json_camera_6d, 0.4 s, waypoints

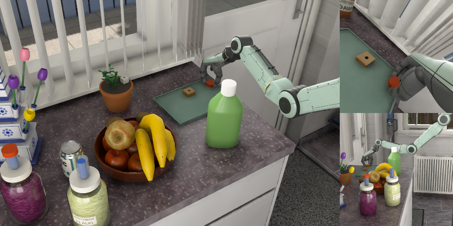R 181 -142 1714, -2 77 63, -66 -49 57, 34, tips 20 28 148, 31 81 150, 8 82 150, -13 48 76. Base. Camera 993, 2 -78 -63
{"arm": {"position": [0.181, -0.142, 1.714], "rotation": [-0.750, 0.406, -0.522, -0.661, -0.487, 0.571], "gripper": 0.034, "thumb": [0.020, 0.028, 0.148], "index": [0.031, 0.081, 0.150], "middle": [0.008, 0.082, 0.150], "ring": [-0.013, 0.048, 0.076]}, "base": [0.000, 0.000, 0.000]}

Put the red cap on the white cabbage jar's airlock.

{"arm": {"position": [0.180, -0.149, 1.701], "rotation": [-0.750, 0.406, -0.522, -0.661, -0.487, 0.571], "gripper": 0.019, "thumb": [0.020, 0.034, 0.147], "index": [0.031, 0.076, 0.149], "middle": [0.008, 0.078, 0.149], "ring": [-0.013, 0.049, 0.071]}, "base": [0.000, 0.000, 0.000]}
